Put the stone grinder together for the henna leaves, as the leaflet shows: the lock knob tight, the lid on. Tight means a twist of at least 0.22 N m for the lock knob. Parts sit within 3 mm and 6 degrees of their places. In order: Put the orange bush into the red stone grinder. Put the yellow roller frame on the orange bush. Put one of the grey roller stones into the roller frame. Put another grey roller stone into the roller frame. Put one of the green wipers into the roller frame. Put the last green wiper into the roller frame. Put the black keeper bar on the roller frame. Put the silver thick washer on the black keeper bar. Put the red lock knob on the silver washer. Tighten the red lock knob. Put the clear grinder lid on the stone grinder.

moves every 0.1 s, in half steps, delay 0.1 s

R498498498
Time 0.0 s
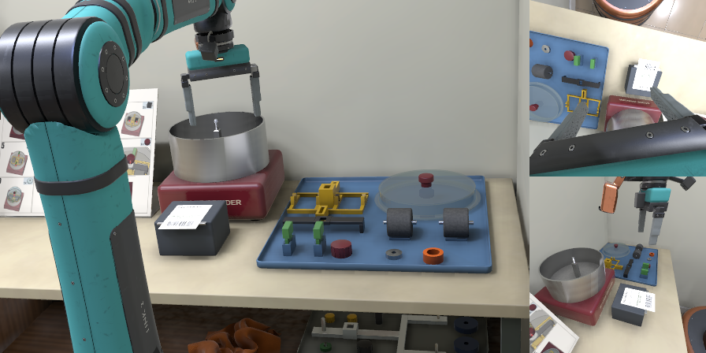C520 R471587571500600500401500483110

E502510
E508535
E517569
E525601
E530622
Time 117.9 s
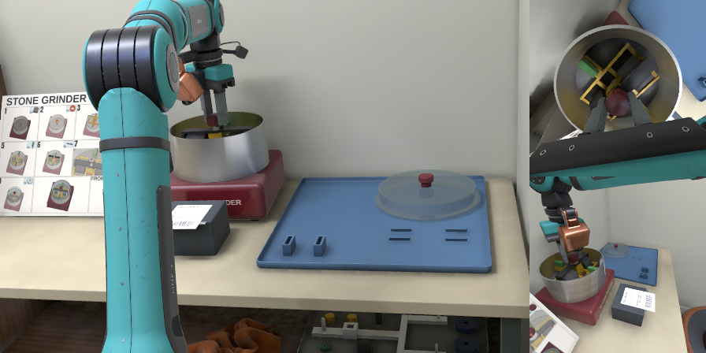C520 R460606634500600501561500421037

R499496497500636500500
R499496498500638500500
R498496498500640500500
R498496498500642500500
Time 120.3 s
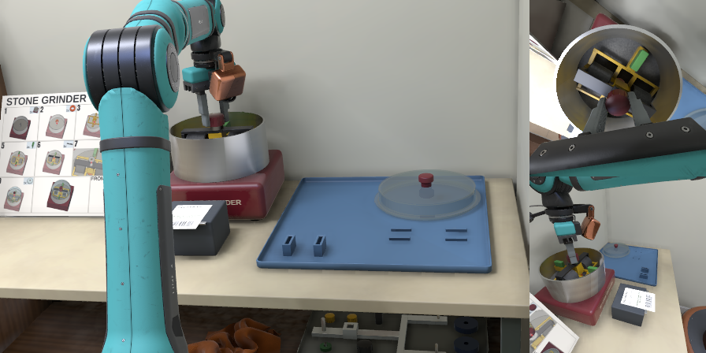C520 R460606634499600501590500544037

hold
hold
hold
hold
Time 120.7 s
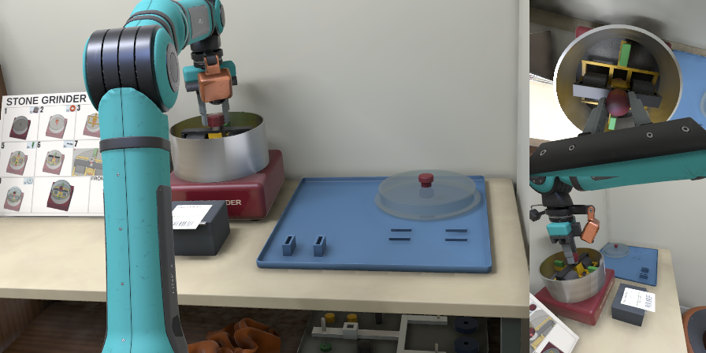C520 R460606634500600501598500518037

R500496498500500498510
R500496498500500498508
hold
R498498498
R498498498500486500500
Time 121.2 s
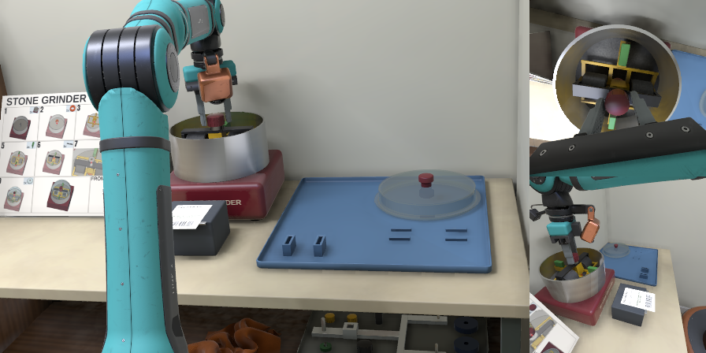C520 R460606634500600501598500518045

R498498498500446500500
R498498498500404500500
R499498498500376500500
R497496497500368500500
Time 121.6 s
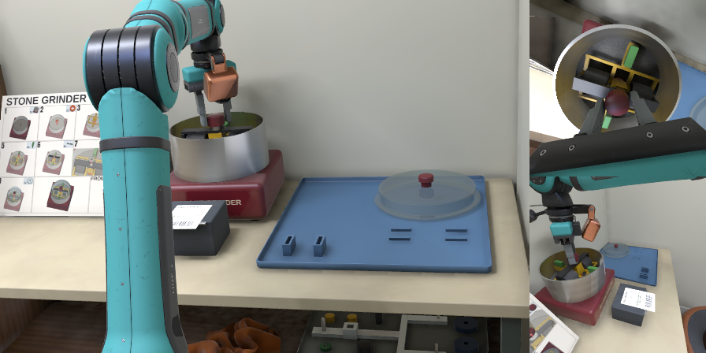C520 R460606634500600501591500542045

R497496498500366500500
R497496497500364500500
R499498498500364500500
R499498498502364499500
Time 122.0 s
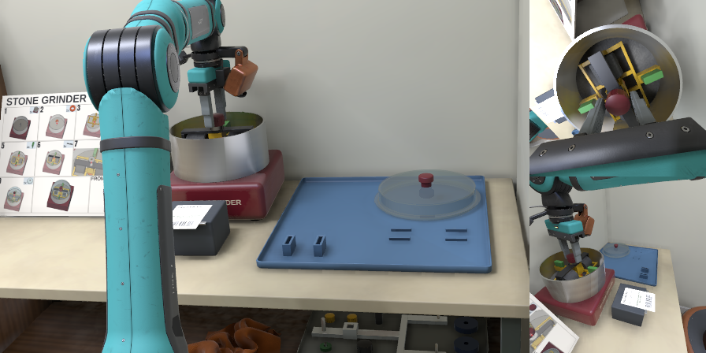C520 R460606634499600500535500594045

R500496498502364500500
R498496498502362500500
R499496498500360500500
R499498497500358500500
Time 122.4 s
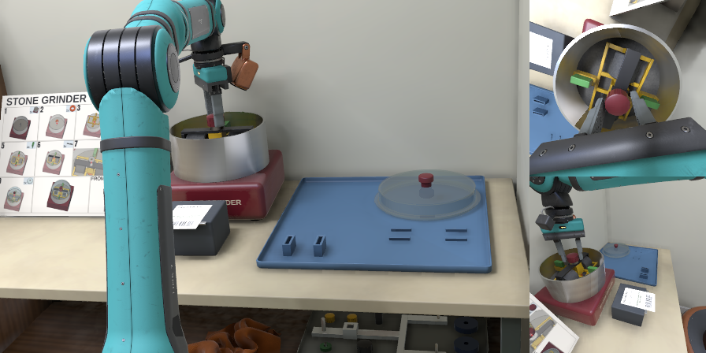C520 R460606634499600500456500590045

R500498497500358500500
R499496496500358500500
R498496496500358500500
R497496497500358500500
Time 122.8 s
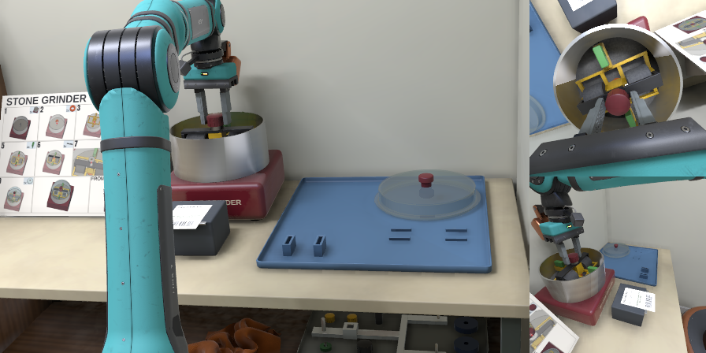C520 R460606634500600499404500528045

R498498498500358502500
R498498498500358502500
R501498498500356500500
R499496497500356500500
